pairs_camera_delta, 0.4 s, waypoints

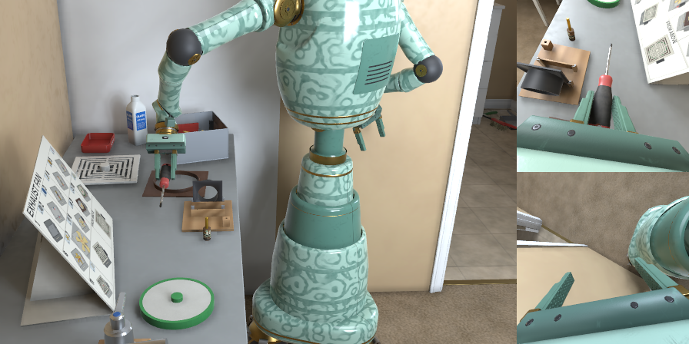R 426 -117 2171, 33 89 33, -70 46 -54, 110. L -268 10 1678, 2 96 -28, -100 1 -4, 32. Base. Camera 1579, 2 -91 -41

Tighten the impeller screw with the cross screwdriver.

R: position x=+0 y=+0 z=+0 | L: position x=-16 y=+64 z=-20 rotation rx=-3.7 ry=-0.8 rz=+0.3 grip=-18 | base forward=+0 left=+0 turn_left=+0.0
